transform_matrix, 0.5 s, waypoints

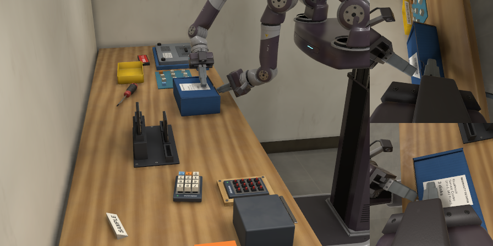R 513 -77 910, -2 67 -74, 100 4 1, 0. L 449 -85 872, 71 -52 -48, -38 28 -88, 0. Base. Camera 723 1479 1496, -8 -90 -44, -100 10 -2
right matrix: -0.041 0.999 -0.017 0.513 0.742 0.042 0.669 -0.077 0.669 0.014 -0.743 0.910; gripper: 0.000
left matrix: -0.593 -0.385 0.707 0.449 -0.805 0.280 -0.523 -0.085 0.004 -0.880 -0.476 0.872; gripper: 0.000
base: 0.000 0.000 0.000

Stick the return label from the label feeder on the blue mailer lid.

right matrix: -0.037 0.999 -0.029 0.493 0.742 0.047 0.669 -0.077 0.669 0.004 -0.743 0.906
left matrix: -0.592 -0.384 0.708 0.450 -0.806 0.279 -0.523 -0.085 0.003 -0.880 -0.475 0.873
